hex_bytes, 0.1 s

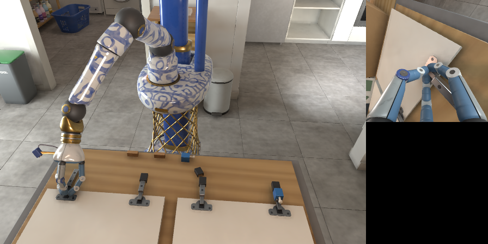R -363 702 537, -7 74 -67, 9 67 74, 2, tips 0 -3 144, 11 4 146, -11 5 146. Base. Camera 1549, 0 62 78, 100 0 0

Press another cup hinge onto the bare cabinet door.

80183482D800800800FFF800800800800800800800800800800800800
